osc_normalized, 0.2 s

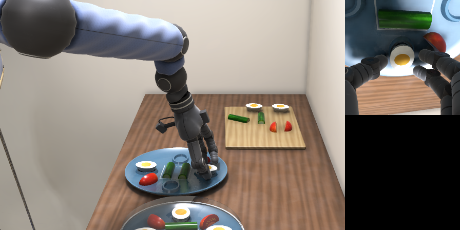R 699 -407 887, 34 3 -94, 34 93 15, 46, tips 0 -36 177, 15 36 178, -15 29 178. Base. Camera 368 -1653 1529, 18 91 -36, 98 -20 -3

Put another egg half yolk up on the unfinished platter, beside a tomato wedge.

[0.000, 0.000, 0.000, 0.000, 0.000, 0.000, 0.38, 0.000, 0.000, 0.000, 0.000, -0.006, 0.000, 0.000, 0.000, 0.000, 0.000, 0.000, 0.000]
